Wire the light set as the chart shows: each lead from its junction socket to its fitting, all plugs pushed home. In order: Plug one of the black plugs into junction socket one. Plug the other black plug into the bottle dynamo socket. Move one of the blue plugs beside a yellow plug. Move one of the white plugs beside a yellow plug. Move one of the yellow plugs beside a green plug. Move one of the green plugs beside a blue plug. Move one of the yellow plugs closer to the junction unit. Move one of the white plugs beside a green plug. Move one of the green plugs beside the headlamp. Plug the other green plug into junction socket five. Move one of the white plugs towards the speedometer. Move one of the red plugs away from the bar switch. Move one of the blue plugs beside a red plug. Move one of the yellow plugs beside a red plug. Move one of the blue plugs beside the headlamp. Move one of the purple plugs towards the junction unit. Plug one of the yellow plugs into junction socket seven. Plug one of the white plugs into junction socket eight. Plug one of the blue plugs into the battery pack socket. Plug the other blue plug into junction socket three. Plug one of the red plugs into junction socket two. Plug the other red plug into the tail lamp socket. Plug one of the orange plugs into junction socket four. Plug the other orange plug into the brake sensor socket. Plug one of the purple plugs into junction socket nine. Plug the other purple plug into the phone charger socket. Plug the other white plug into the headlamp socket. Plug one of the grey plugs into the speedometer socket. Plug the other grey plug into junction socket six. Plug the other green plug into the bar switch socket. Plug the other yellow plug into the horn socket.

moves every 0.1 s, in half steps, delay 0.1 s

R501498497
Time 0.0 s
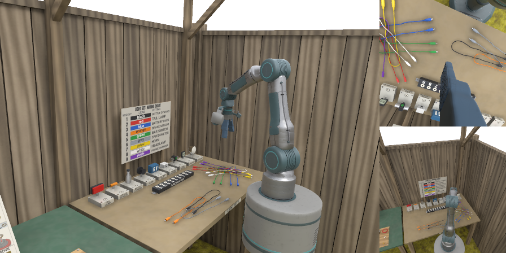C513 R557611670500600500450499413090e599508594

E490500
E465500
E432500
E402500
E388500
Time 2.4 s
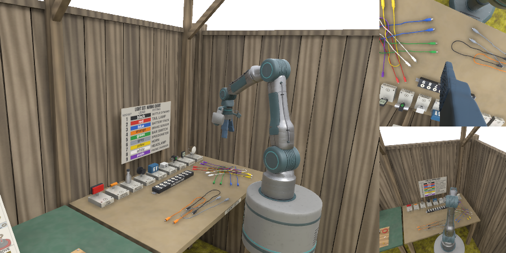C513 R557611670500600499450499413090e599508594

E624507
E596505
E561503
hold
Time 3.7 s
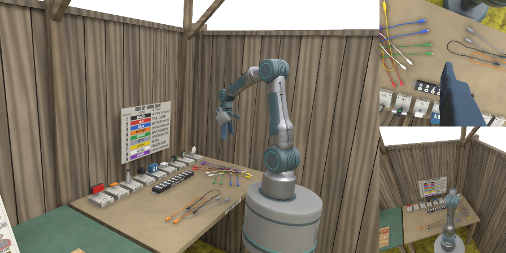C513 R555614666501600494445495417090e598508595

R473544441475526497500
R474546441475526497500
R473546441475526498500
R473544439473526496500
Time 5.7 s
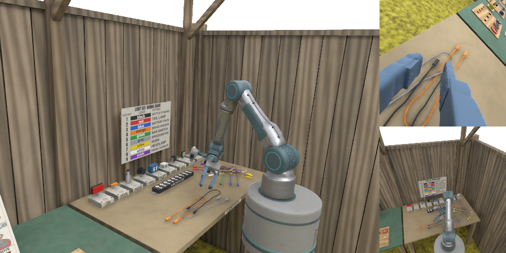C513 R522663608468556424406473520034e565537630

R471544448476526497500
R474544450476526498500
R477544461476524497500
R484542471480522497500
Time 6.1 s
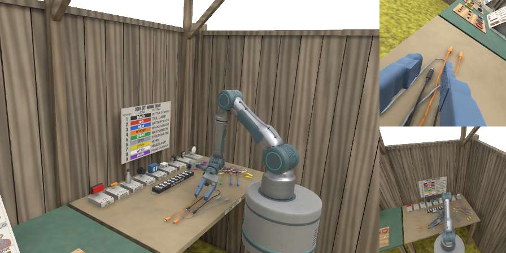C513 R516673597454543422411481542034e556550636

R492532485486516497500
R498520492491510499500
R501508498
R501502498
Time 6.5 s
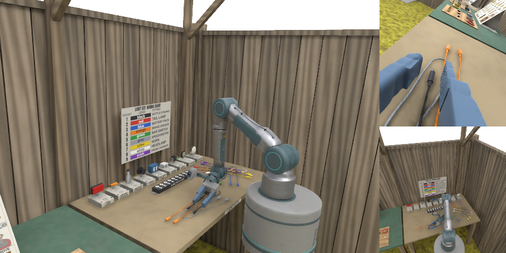C513 R514679595447536423416487553034e552561641

R501498498500500500500
hold
R500500497500500500482
R495508489496500495500
R491518481494502488500
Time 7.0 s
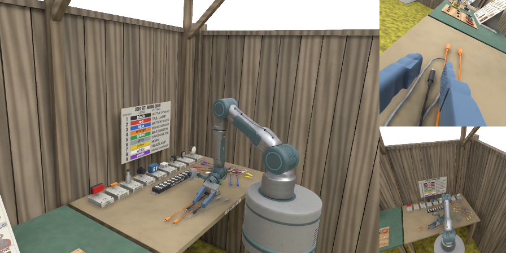C513 R514680595446535423416488553034e552562641

R488526477493502487500
R490528479494502489500
R494528487496502493500
R498522494
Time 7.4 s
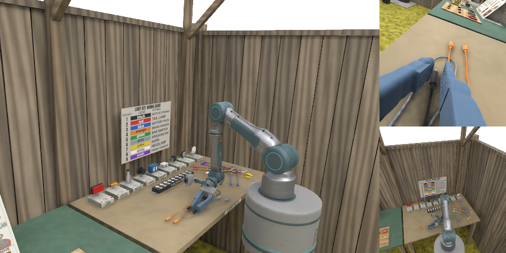C513 R512686591449536422416498554016e547567640

R499516496500500500500
R501510497
R501508497500500500494
R501508497502500499500
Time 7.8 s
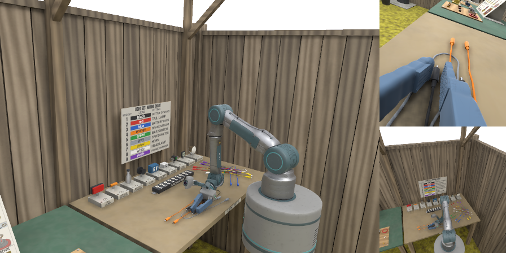C513 R511688590449535422416498554016e545571640

hold
R501508497503500498497
hold
hold
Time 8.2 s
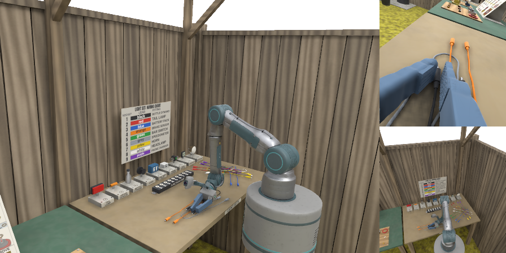C513 R511688590449535422416498554010e545571640

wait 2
R501498497
R502488496
R503474498
R504466499504498499500
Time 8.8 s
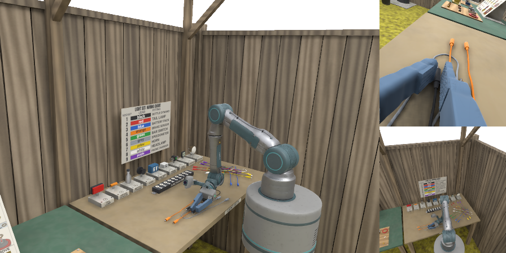C513 R511687590449536422416499554010e546570640

R503458505512496499500
R501454509517492500495
R490458517526488501500
R479470527533486501500
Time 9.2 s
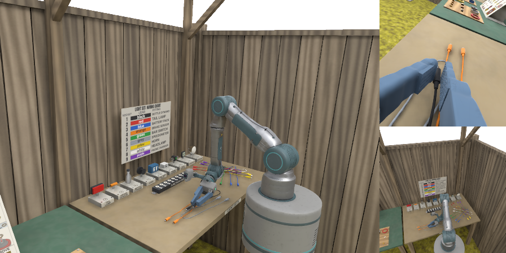C513 R512678592452543424414494551010e549558636

R466482537536486500500
R457490543535486499500
R456494548536486499500
R455494547538486501500
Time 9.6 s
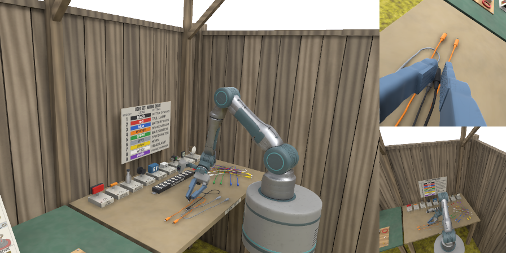C513 R504675600460562432409483538010e551545626

R455494546535486501500
R454494546536486500500
R455494547537486501500
R455494549536486500500
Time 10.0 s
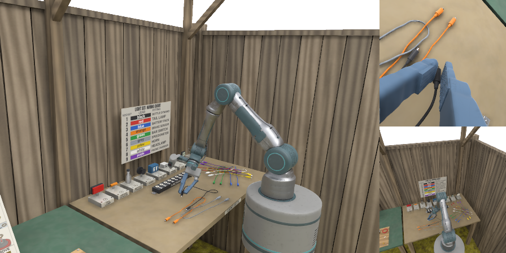C513 R494674610467578446406475523010e550540619

R454492547536486499500
R453492547537486501500
R456492547536486501500
R455492549536486501500
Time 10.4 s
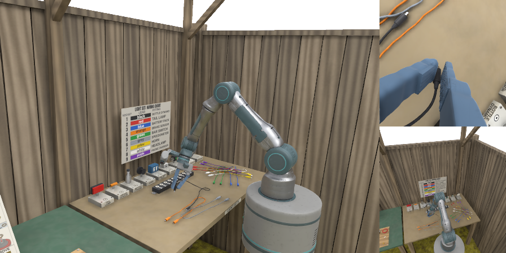C513 R484673620472589465404472505010e549538613

R454490549537486499500
R454490547537486499500
R454490547536486501500
R454490549536484501500
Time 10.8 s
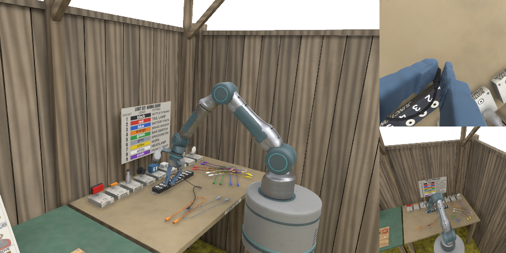C513 R474672631475596486404474488010e546538609

R453490548536484501500
R455490547536486502500
R461498542535486500500
R467508536535486500500
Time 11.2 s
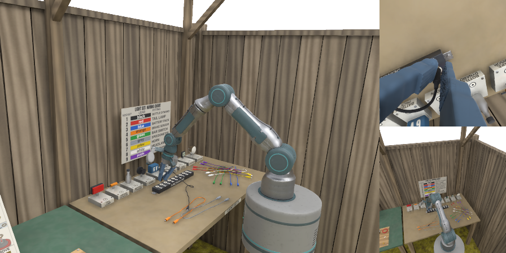C513 R465670641476597508406479471010e542540606

R478520525532488501500
R489528515528490502500
R497526505520492501500
R499518502512494499500
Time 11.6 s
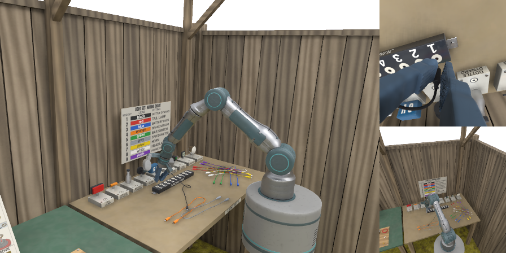C513 R460675646474593527409486460010e537545603

R502508501
R502502501502500501500
R504498500
hold
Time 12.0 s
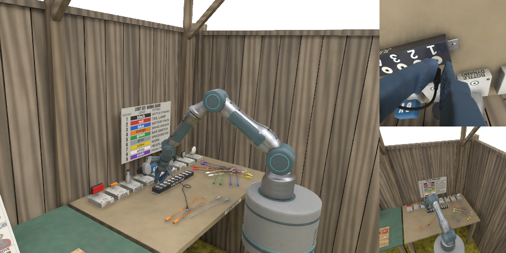C513 R460677646474592530410488458010e535547603

hold
hold
R502502501501500498500
R502506501
R502510501503500499500
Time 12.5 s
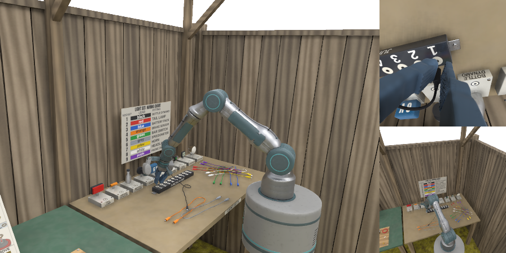C513 R460678647475592530410489458010e535547603

R504510502504500497500
R504510502
R504508502
R502508501
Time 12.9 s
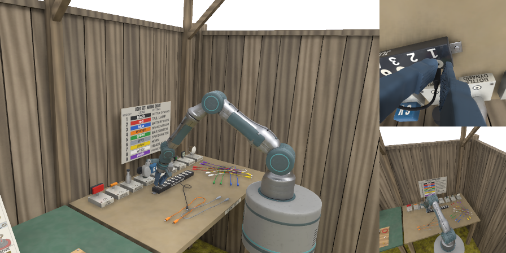C513 R460680647476592531410491458010e533549603

R504508500496500498500
R505508498491498495500
R505508498488498494500
R504510497488498494500
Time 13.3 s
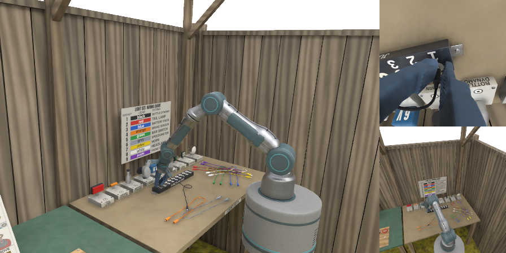C513 R460682647478593528410491458010e533550604

R505514496488498494500
R503516495489500494500
R503520495
R505522496
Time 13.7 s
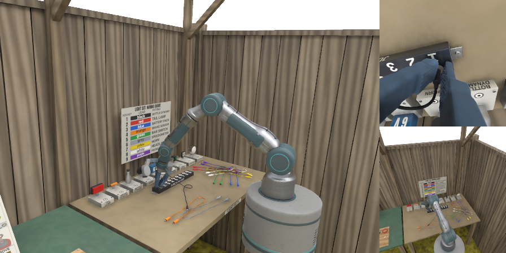C513 R460683647481596521410491458010e532552606

R505524496
R505524494
R505530494
R505534494
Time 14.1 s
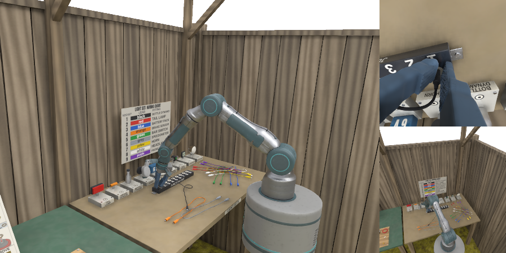C513 R460684647481596521410491458010e532553606

R506540492
R501500498498500499500
hold
hold
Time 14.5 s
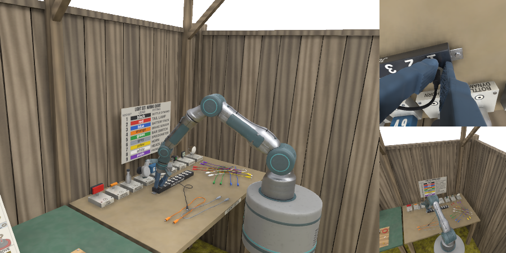C513 R460684647482596521410492458010e532553606

hold
hold
hold
R503496499500500500500
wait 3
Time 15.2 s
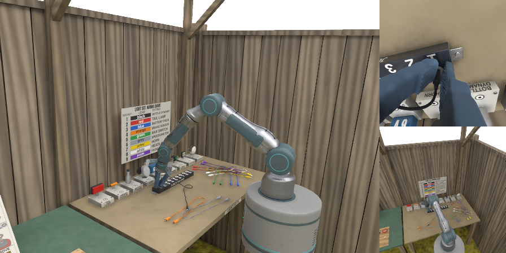C513 R460684647482596521410492458010e532553606

R503496499500500500510
hold
hold
R503498499
hold
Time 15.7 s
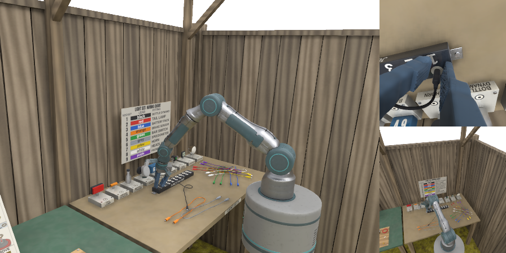C513 R460684647482596521410492458020e532553606

hold
R503498499
R503498495
R505494491497498501500
R508484488497496501500
R510472489498492499500
R512458486500484496500
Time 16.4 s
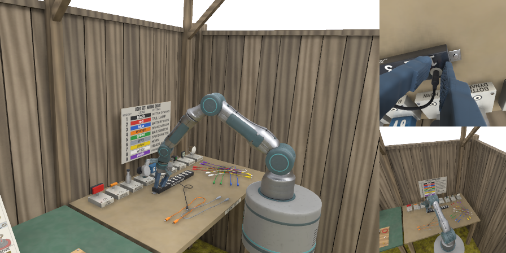C513 R461683645481596519410491457020e533551606

R517452482499476493500
R521452477500470493500
R525458476498466492514
R533466472497466490500
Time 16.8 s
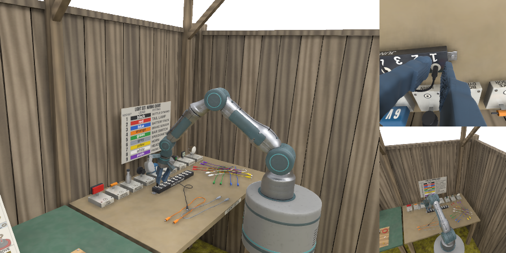C513 R464674642482597516418494443020e537544603

R536474470498466490500
R539480468498468493500
R536484471499472493500
R527486480498480494500
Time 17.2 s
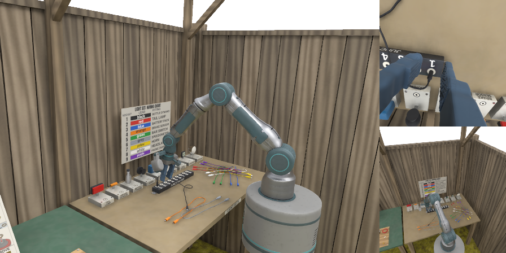C513 R470669635484598511435498424034e542537601

R516492488499486496500
R508496494
hold
hold
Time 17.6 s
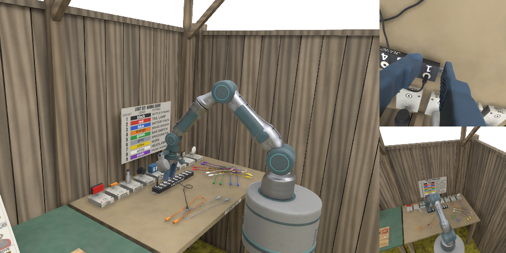C513 R474667632486599509444500417034e544535600

hold
hold
hold
R504496499
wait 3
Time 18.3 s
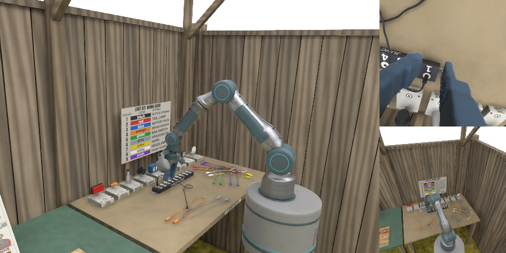C513 R474667632486599509443500418034e545535600

R509500492493504497500
R517502486484508494500
R525506480476512490500
R530508477471516486500
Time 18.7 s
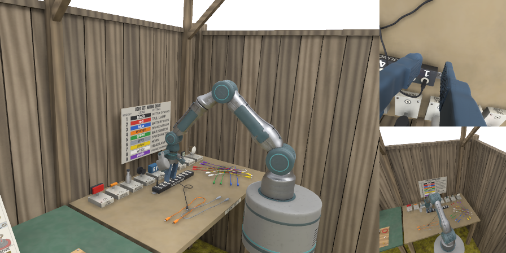C513 R476667630489599502440495420034e545535601

R532510473470518485500
R530508470467518485500
R533508470466516485500
R531508472466516485500
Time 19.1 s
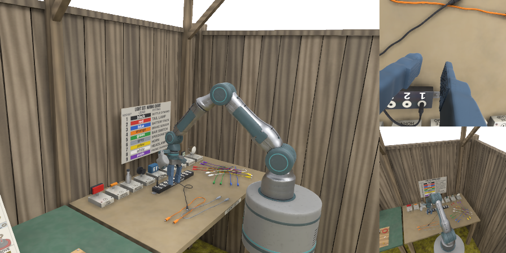C513 R482670624499598480429485431034e543538605

R531506472468518484500
R532506469468518484500
R531506472468518487500
R531508472468518486500
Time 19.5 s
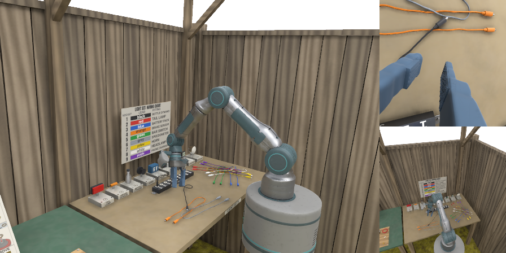C513 R489671618505590457419479445034e542543611

R531506471467518484500
R531504470466516484500
R529504471467516485500
R528504472468518485500
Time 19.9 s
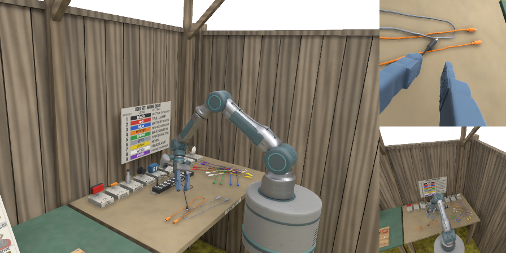C513 R495673613507576436411476461034e541550618

R529506471468518485500
R530506473466518485500
R525506475468518486500
R519510478467516486500
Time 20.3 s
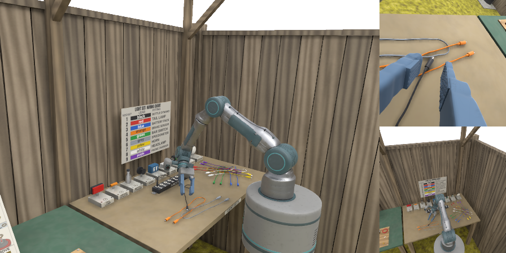C513 R500675607505558419404479479034e540558625

R513516484469516485500
R507520491471514488500
R504516495480512490500
R501512497487508493500
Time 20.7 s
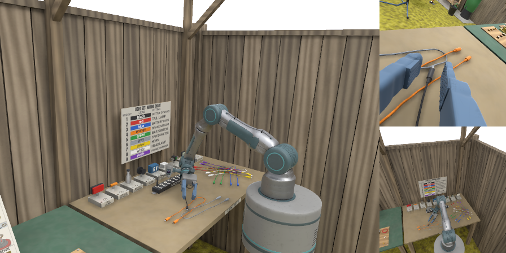C513 R502678605500539408401485493034e539569632

hold
hold
R501498497500500500500
R501498497
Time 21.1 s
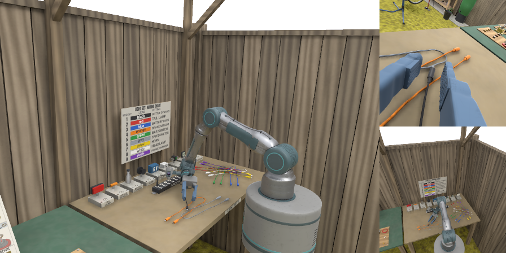C513 R502680605499536407401487496034e538574634

R501500496500500500482
R504506486500502500500
R508514474500504500500
R509522471501506502500
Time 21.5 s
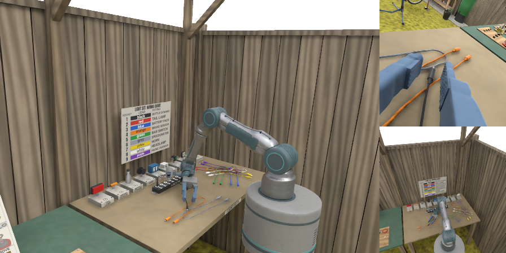C513 R503681603498535406401488497026e538574634

R507526474
R503526481500502500500
R500522489
R500516496
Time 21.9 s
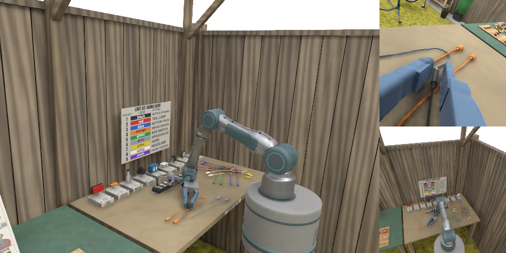C513 R503686598496535407401487500016e537577633

R501510497
R501506497500502500494
hold
hold
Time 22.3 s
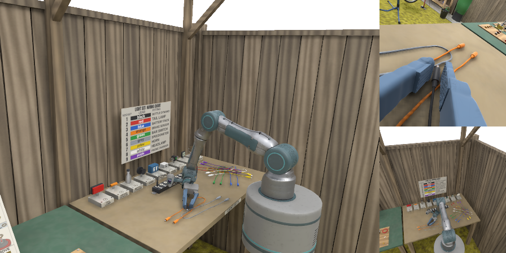C513 R503688598495535406401488501015e536579634

R501506497503500501500
R499504498503500501497
hold
hold
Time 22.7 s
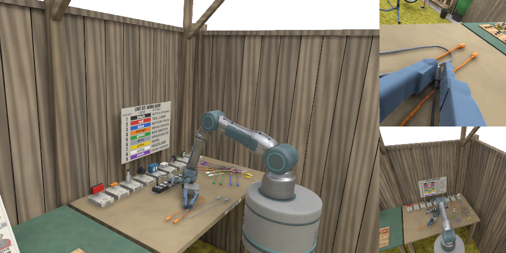C513 R504688598495535406401487500010e536579634

hold
hold
hold
R499494498
R502484499
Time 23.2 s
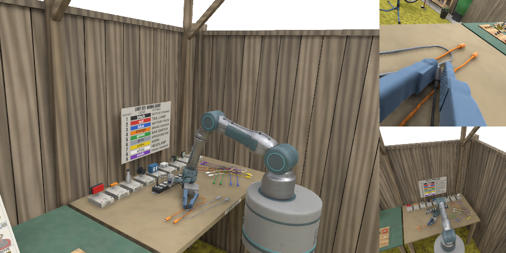C513 R504688598495535406401487500010e536579634

R504472500503500501500
R505460502503498503500
R496450500509496505500
R478446495517494508495
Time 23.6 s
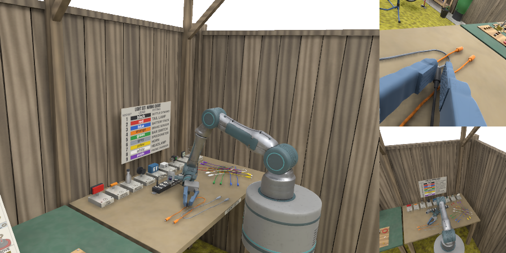C513 R504683598495536407401486500010e537573633

R452454484523490511500
R428466473528488513500
R407476465529488514500
R399482462530490517500
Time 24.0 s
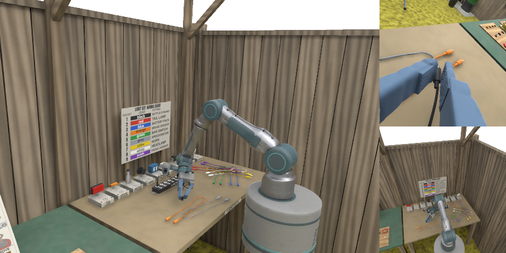C513 R494674596498550413402480491010e536561623

R398484464530490517500
R398482465530490517500
R398482464529488516500
R398482463530488516500
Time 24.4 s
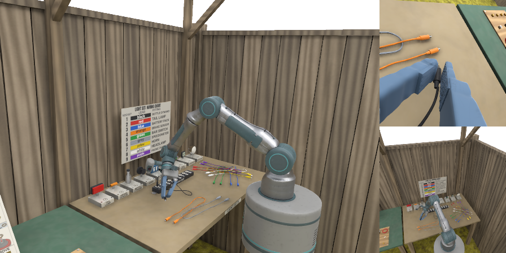C513 R473671588499567426406473477010e531556609

R397484465531490517500
R400482472530490518500
R417484497530490518500
R436484529529490518500
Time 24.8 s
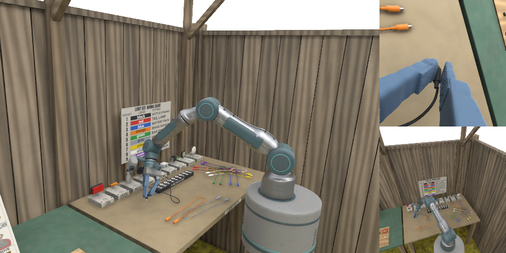C513 R451667581497582442412470463010e526557596

R463484569530488517500
R482484599530488516500
R492484615530488515500
R492486616530488515500
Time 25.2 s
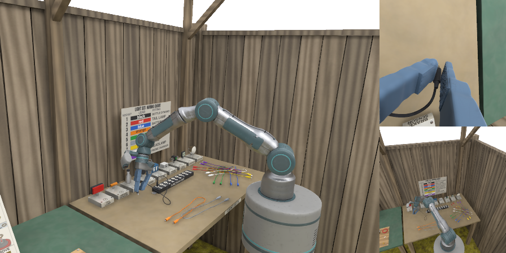C513 R441665593491591461420470449010e526557596

R492488619531488515500
R493486616531488515500
R495484618531488515500
R492486615532490516500
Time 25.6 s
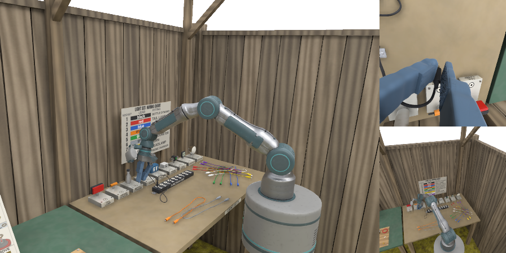C513 R439662617483596479428474436010e529555601

R485500608532490516500
R477516594531488515500
R470540568528488514500
R468556545526490513500
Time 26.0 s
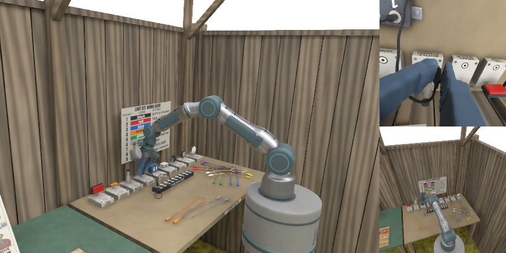C513 R435662640474596499436482425010e530556606

R475558524522492511500
R488550511517494510500
R497536502512496507500
R500522500508498504500
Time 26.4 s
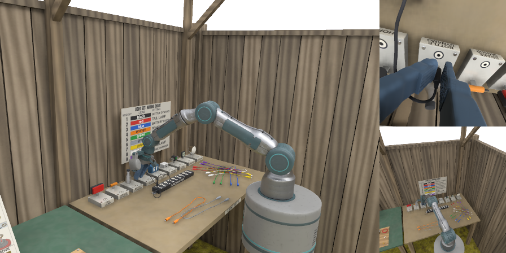C513 R430674647466593512442489419010e527563607

R502510499
hold
hold
hold
